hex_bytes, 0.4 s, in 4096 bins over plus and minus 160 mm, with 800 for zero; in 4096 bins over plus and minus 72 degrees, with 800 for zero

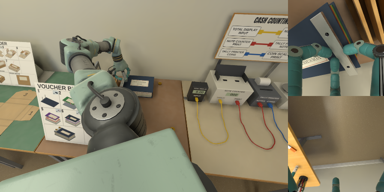R 436 444 -679, 0 100 0, 71 0 70, 142, tips 0 -101 134, 88 51 134, -88 50 134. L -130 567 672, 16 99 -6, -98 16 10, 20, tips 0 23 133, 13 -9 131, -12 -9 131. Base. Head 72 47. Camera 643, 0 74 68, 100 0 0

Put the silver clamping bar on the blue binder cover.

80080080080080080000080080080080080080080080080080880782B800800800F69800800800800800800800800800800800800800800
